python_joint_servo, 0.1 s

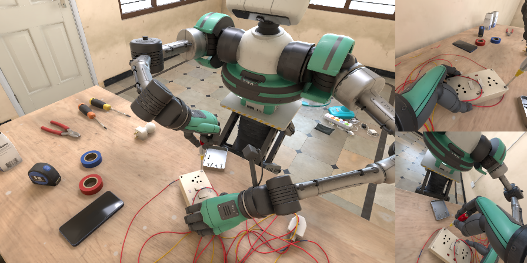R joints 101 10 -85 64 134 -106 -94, 429 29 152, -13 1 -99, -92 38 12, 0, tips 22 40 123, 25 57 126, 4 50 123, -10 41 57, -19 34 62. L joints 81 59 -85 101 109 -40 9, 509 103 28, -27 -49 -83, -87 49 -1, 70, tips 16 -4 125, 22 -88 126, 4 -89 125, -12 -90 121, -28 -85 109. Torso joints 236. Camera 804 295 562, -62 -47 -63, -61 79 1
right.servo_j([1.765, 0.182, -1.482, 1.125, 2.346, -1.849, -1.633])
right.gripper.move(0.000)
right.move_thumb(0.022, 0.040, 0.123)
right.move_index(0.025, 0.057, 0.126)
right.move_middle(0.004, 0.050, 0.123)
right.move_ring(-0.010, 0.041, 0.057)
right.move_little(-0.019, 0.034, 0.062)
left.servo_j([1.416, 1.035, -1.482, 1.763, 1.902, -0.695, 0.153])
left.gripper.move(0.070)
left.move_thumb(0.016, -0.004, 0.125)
left.move_index(0.022, -0.088, 0.126)
left.move_middle(0.004, -0.089, 0.125)
left.move_ring(-0.012, -0.090, 0.121)
left.move_little(-0.028, -0.085, 0.109)
torso.move(0.236)

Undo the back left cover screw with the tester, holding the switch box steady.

right.servo_j([1.755, 0.356, -1.462, 1.335, 2.349, -1.598, -1.345])
right.move_thumb(0.018, 0.062, 0.112)
right.move_index(0.021, 0.040, 0.119)
right.move_middle(0.006, 0.043, 0.118)
right.move_little(-0.018, 0.034, 0.062)
left.servo_j([1.418, 1.030, -1.485, 1.759, 1.900, -0.701, 0.160])
left.gripper.move(0.055)
left.move_thumb(0.017, -0.040, 0.120)
left.move_index(0.021, -0.069, 0.125)
left.move_middle(0.004, -0.077, 0.124)
left.move_ring(-0.012, -0.086, 0.122)
left.move_little(-0.027, -0.085, 0.109)
